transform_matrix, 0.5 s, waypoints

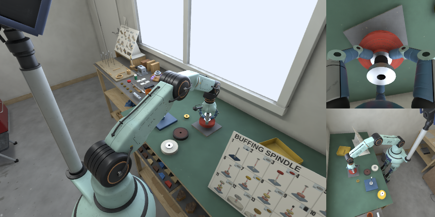R 657 -27 55, 0 0 -100, 91 42 0, 35, tips 0 -25 132, 23 13 132, -23 13 131. Base. Camera -147 -400 824, 58 54 -61, 64 -76 -6
matrix: -0.415 0.910 -0.001 0.657 0.910 0.415 0.001 -0.027 0.001 0.000 -1.000 0.055; gripper: 0.035; thumb: 0.000 -0.025 0.132; index: 0.023 0.013 0.132; middle: -0.023 0.013 0.131
base: 0.000 0.000 0.000

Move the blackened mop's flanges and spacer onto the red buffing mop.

matrix: -0.415 0.910 0.000 0.657 0.910 0.415 0.000 -0.026 0.000 0.001 -1.000 0.052; gripper: 0.020; thumb: 0.000 -0.020 0.130; index: 0.016 0.009 0.128; middle: -0.017 0.009 0.128
